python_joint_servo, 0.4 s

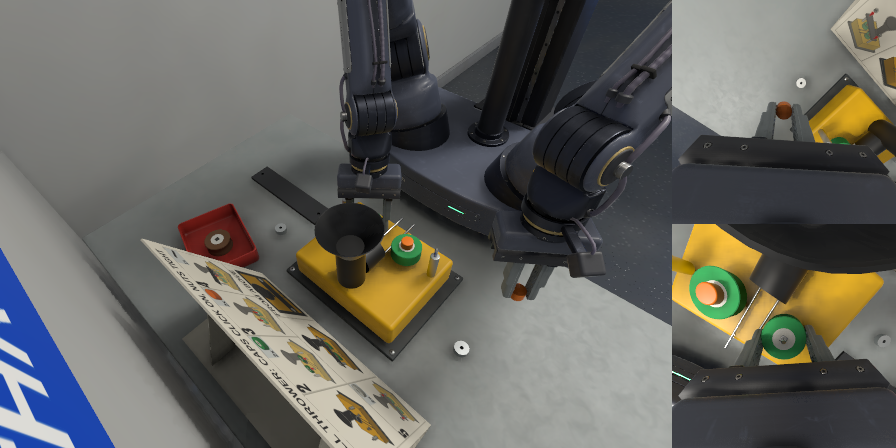R joints -39 34 -11 130 -32 17 19, 337 -39 98, 16 13 -98, 64 -77 0, 55. L joints -49 7 -49 127 -28 46 56, 347 249 192, 11 8 -99, 59 -80 0, 21. Torso joints 584. Base. Camera 710 280 676, -44 -48 -76, -70 71 -5
right.servo_j([-0.677, 0.590, -0.190, 2.269, -0.564, 0.300, 0.335])
right.gripper.move(0.055)
left.servo_j([-0.863, 0.120, -0.848, 2.213, -0.487, 0.801, 0.973])
left.gripper.move(0.021)
torso.move(0.584)
base.move(0.000, 0.000, 0.000)

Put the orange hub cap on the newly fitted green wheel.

right.servo_j([-0.682, 0.594, -0.196, 2.269, -0.566, 0.294, 0.340])
right.gripper.move(0.067)
left.servo_j([-0.864, 0.118, -0.848, 2.213, -0.488, 0.803, 0.975])
left.gripper.move(0.000)
